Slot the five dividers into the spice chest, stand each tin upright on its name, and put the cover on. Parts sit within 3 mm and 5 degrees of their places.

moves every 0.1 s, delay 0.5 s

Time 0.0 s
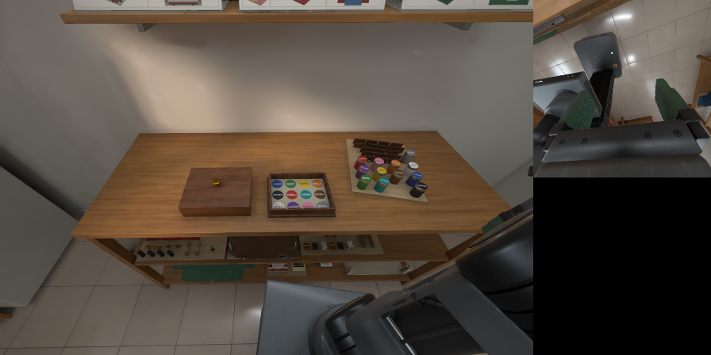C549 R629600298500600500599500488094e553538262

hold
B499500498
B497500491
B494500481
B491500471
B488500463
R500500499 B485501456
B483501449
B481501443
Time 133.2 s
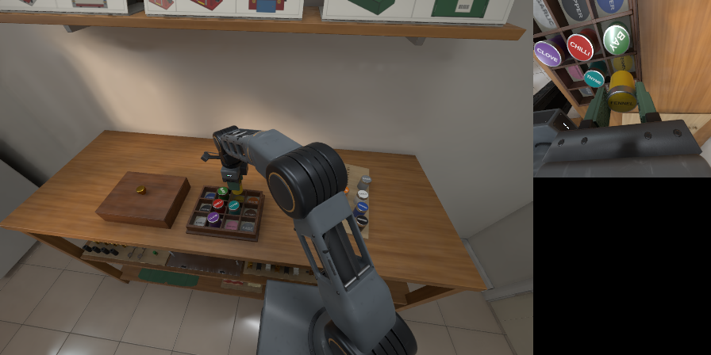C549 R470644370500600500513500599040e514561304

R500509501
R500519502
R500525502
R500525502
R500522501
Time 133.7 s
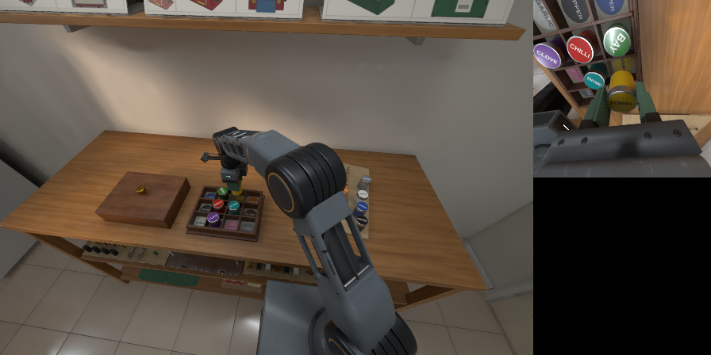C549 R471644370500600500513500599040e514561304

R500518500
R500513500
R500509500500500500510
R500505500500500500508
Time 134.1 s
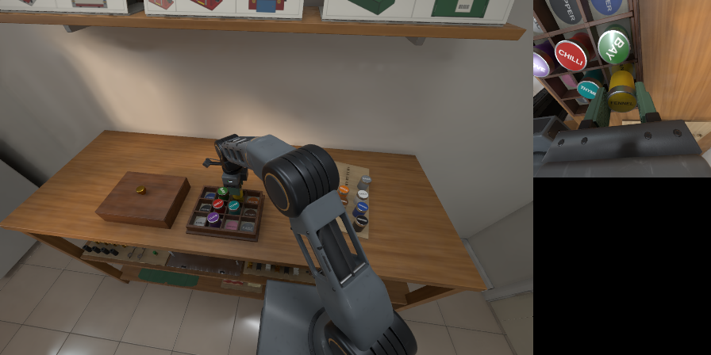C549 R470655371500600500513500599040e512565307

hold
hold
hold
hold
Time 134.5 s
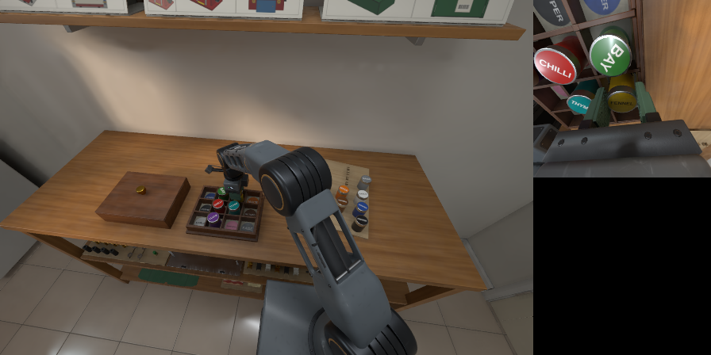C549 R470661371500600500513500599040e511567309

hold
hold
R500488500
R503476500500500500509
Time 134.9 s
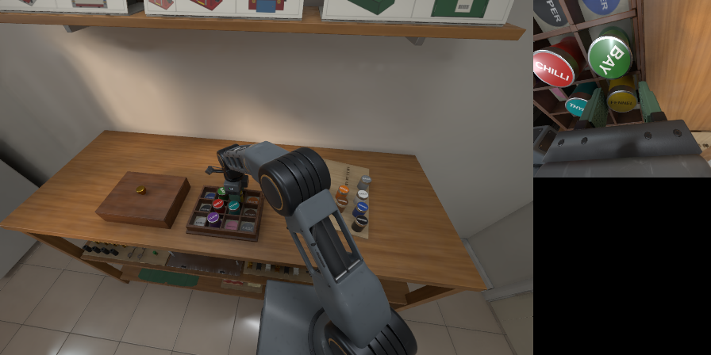C549 R470661371500600500513500599048e510567309

R515470501
R529470503500502500500
R540476505500507500500
R547485505500511500500
R551492506500513500500
R552496506500514500500
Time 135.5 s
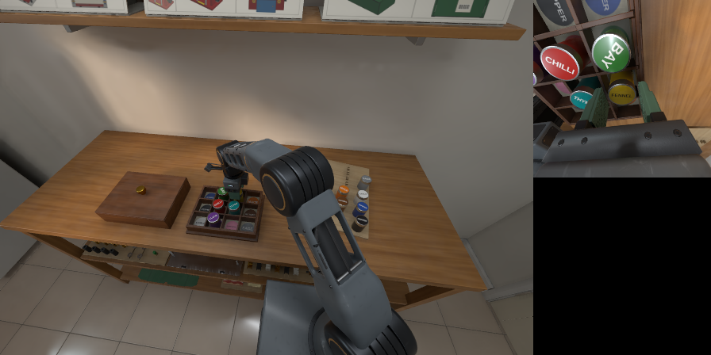C549 R472654371500600500513500599048e513563306

R552499506500514499500
R551500506500513499500
R551501506499513500500
R551501506500514500500
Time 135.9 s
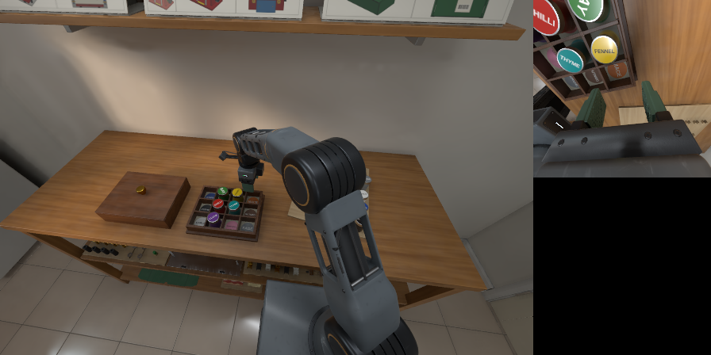C549 R490645373499600500525500597057e524556303

R552501506500514499500
R552501506500514499500
R551502506500514500500
R550504506500513500500
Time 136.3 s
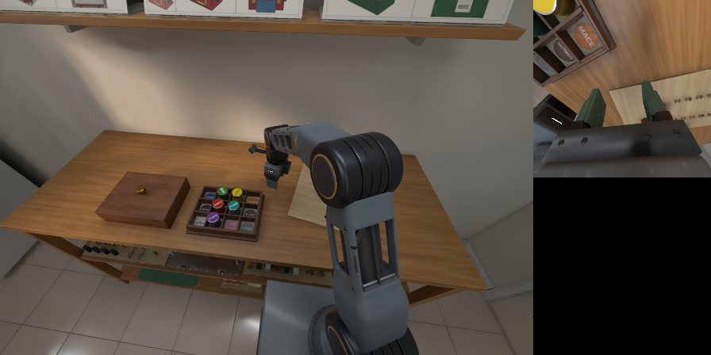C549 R513644376500600500544500590057e533553303

R549508506500510499500
R544513506500507499500
R530517504500504500500
R515518502
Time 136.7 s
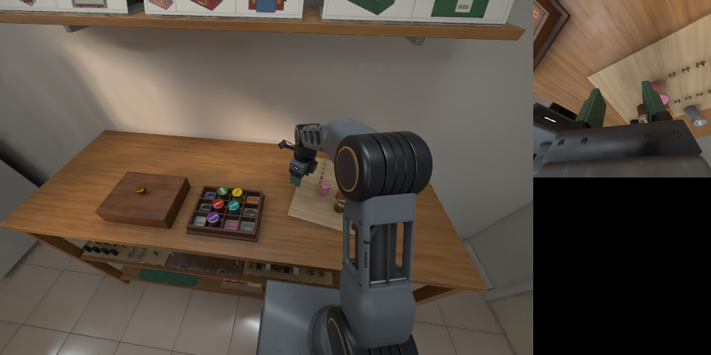C549 R536645379500600500563500578057e542553304

R505512501
hold
hold
hold
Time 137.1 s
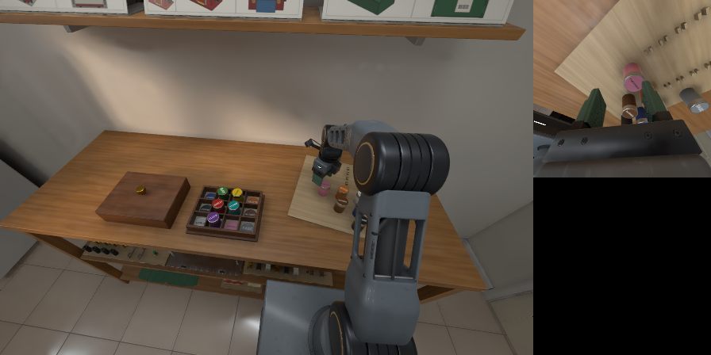C549 R556649381500600500573500568057e549556308

R500500500
hold
hold
R500508500500500499500
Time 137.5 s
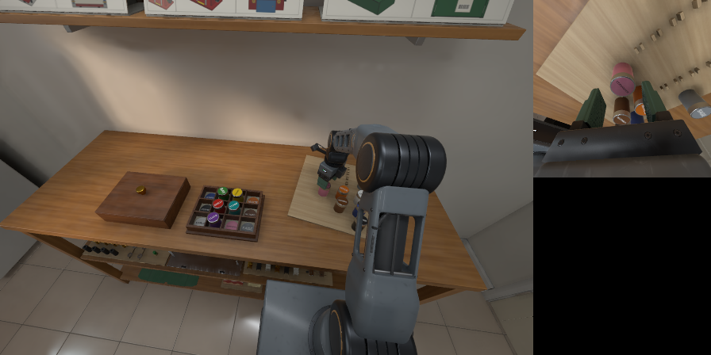C549 R559654381500600500573500568057e550558310

R500515501
R500516501
R501513501500500500460
R501510500500500500460
R500507500500500500460
R500504500
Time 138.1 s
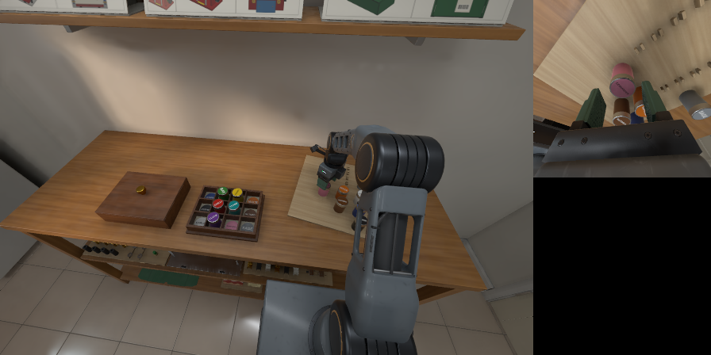C549 R559657382501600500573500568057e550559311

R500502500500500500460
R500501500500500500460
hold
hold
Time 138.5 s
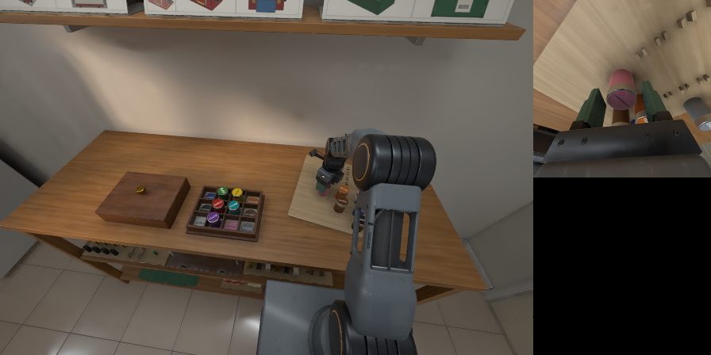C549 R559662382501600500573500568049e550561313

R498490499
R494479497
R482472492500499500500
R470472486500497500500
R461476483500493500500
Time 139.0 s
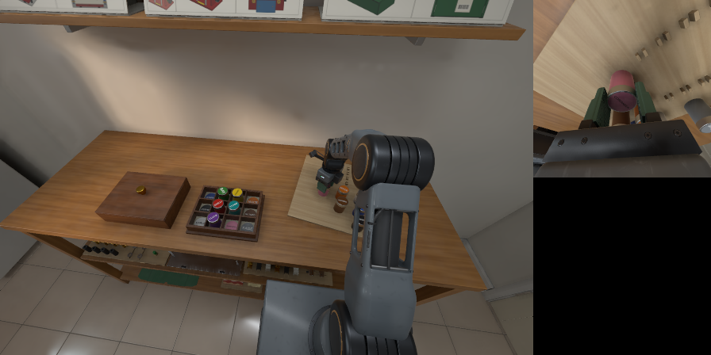C549 R559662382501600500573500568040e550561313

R457481481500490500500
R455487480500488500500
R455490479500488501500
R454492479499488501500
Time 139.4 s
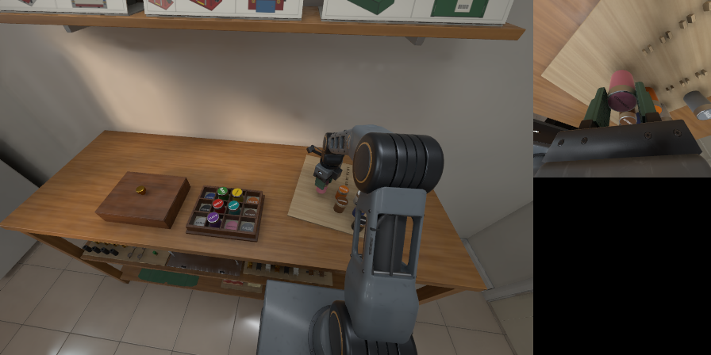C549 R551651378501600500572499569040e547555306

R454493480499488500500
R453494480500488500500
R454494480500488501500
R455493480500488501500
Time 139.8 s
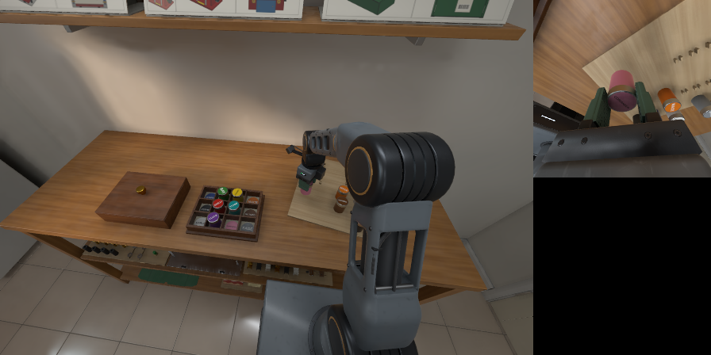C549 R529644369501600501558499582040e540549297

R455494480499488500500
R454494480499488500500
R454494480500488501500
R453494480500488501500
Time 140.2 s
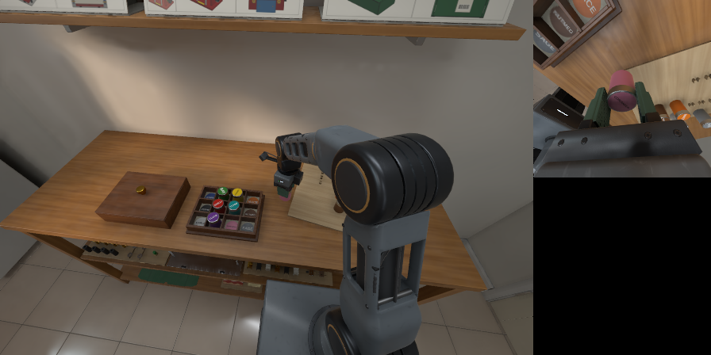C549 R511642361501600501543499590040e533546291

R454496480500489500500
R456501481500492500500
R459506483500495501500
R471513488500497501500
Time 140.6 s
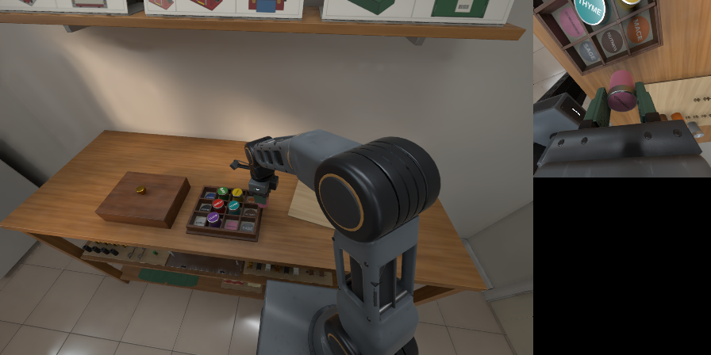C549 R491639351501600500526500597040e527546287

R485516494
R495511498
hold
hold
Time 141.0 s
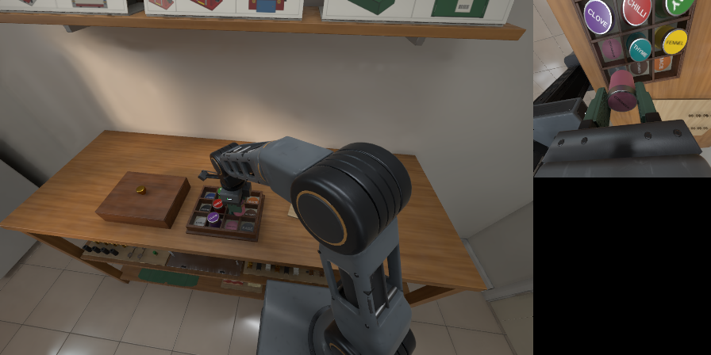C549 R471639343501600500513499599040e519547286

hold
hold
R500509500
R499519501499500499500
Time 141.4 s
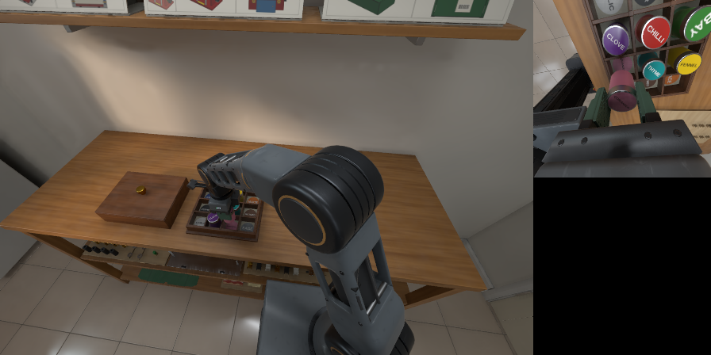C549 R467644341500600501512499599040e516549287

R498525501
R499526501
R500522500
R500517500
R500513500
R500509500500500500510
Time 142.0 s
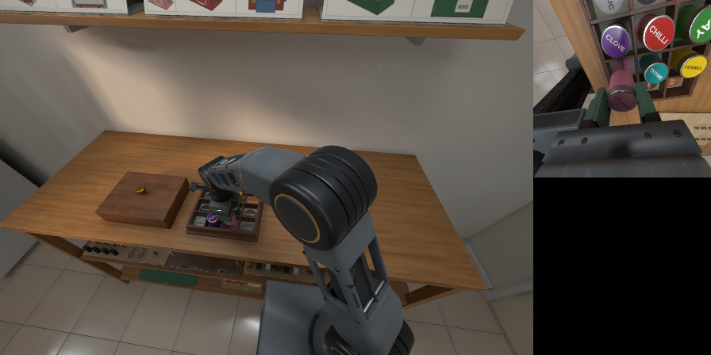C549 R466651341501600500512500599040e514552290

R500505500500500500508
hold
hold
hold
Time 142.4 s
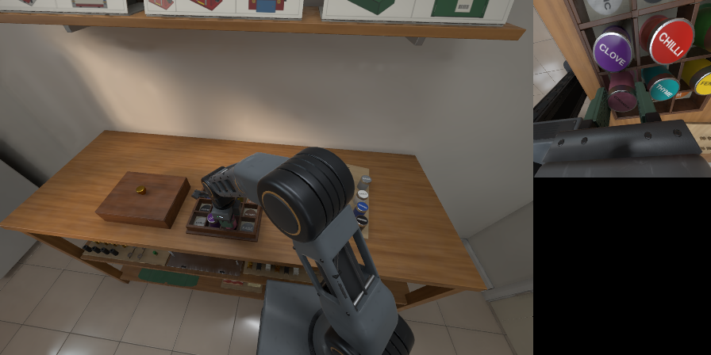C549 R466659341501600500512500599040e511555293

hold
hold
hold
R501487500
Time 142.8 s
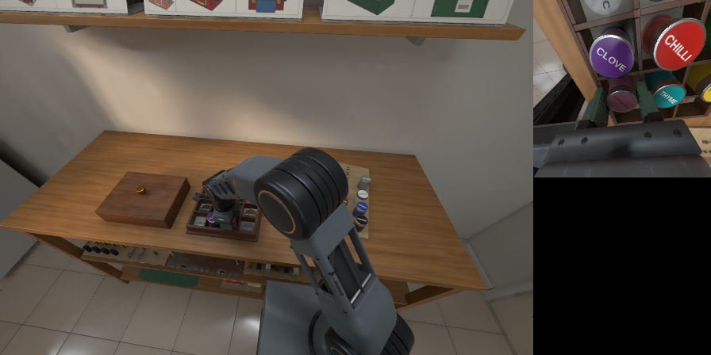C549 R466661341501600500512500599048e510555294

R504475501500500500509
R516469503500501500500
R530469506500504500500
R541477508500510500500
R546486508500514500500
R547493508500517500500
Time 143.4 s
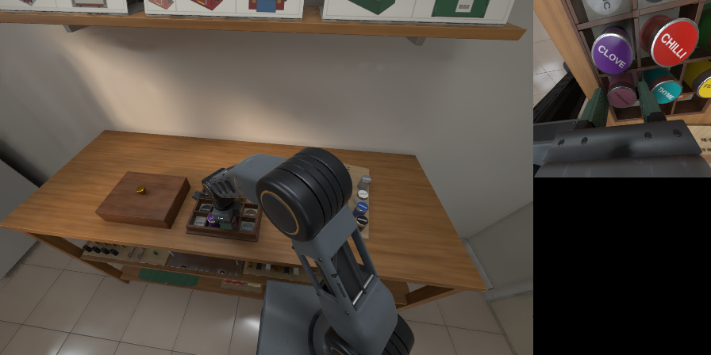C549 R467655342501600500512500599048e512553292

R547496509500519500500
R547499509500519500500
R547500509500518499500
R546501509500518499500
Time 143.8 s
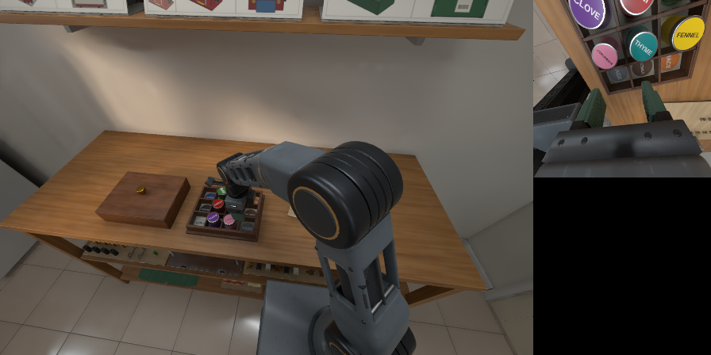C549 R483645345501600500525500597057e523546287

R546501509500519500500
R547502509500519500500
R547502508500519499500
R546501509500518499500
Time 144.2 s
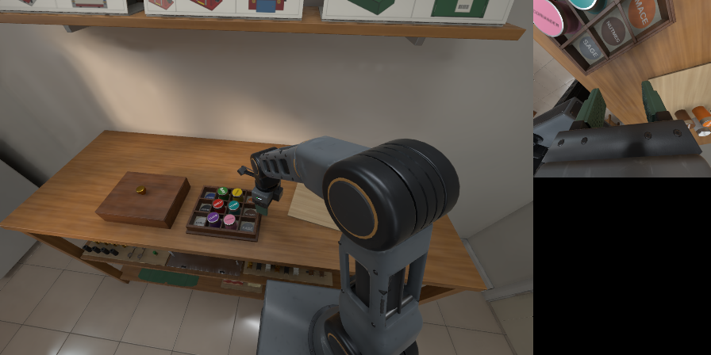C549 R504644349500600500551500586057e532544285

R546501509501518499500
R547501509501518500500
R546501509500518500500
R546502510500519499500
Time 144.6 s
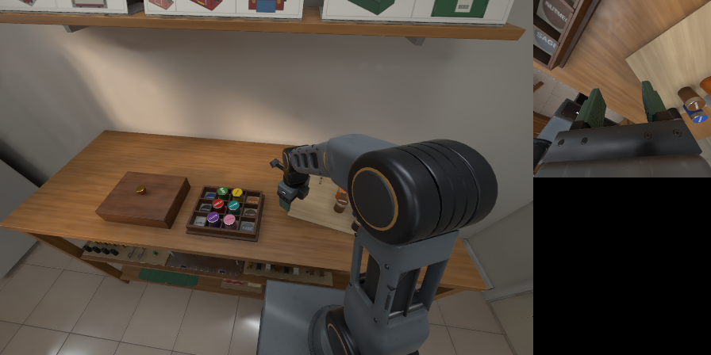C549 R525644352500600499574501567057e538543286

R546504510500518499500
R547507510500514500500
R545512509500510500500
R532518506500505499500
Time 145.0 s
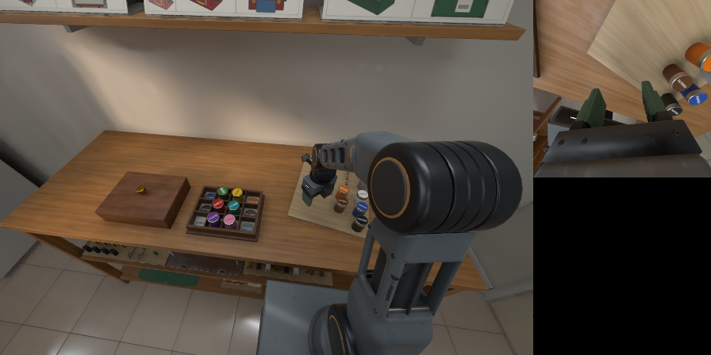C549 R546645356500600500589501545057e545544288

R517520503500502499500
R506513502
hold
hold
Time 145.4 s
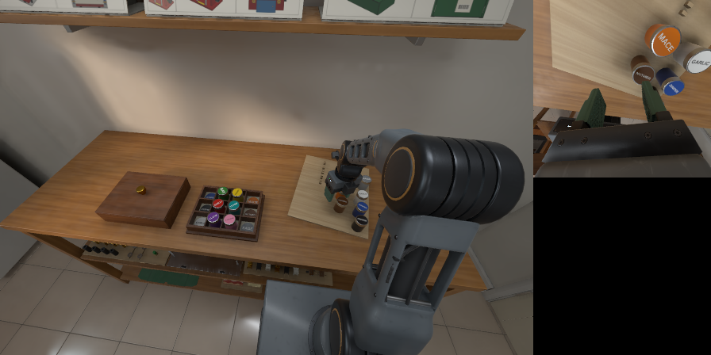C549 R566648360499600500597501524057e552547293

hold
hold
hold
R500507501
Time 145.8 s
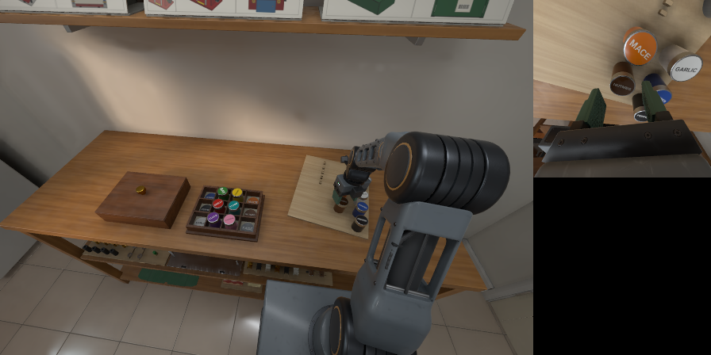C549 R571654361500600499598500522057e554549297

R501514502
R501515501
R500513500500500500460
R500510500501500500460
R500508500501500500460
